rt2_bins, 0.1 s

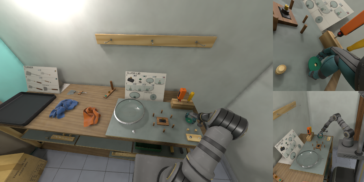R 485 -238 42, 0 0 -100, 91 42 0, 48, tips 13 10 105, 20 71 106, 5 70 105. Base. Camera 23 167 747, 74 8 -67, 11 -99 0

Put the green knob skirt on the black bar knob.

0 128 128 131 128 128 128 151 128 128 128 128 128 128 128 128 128 128 128 128
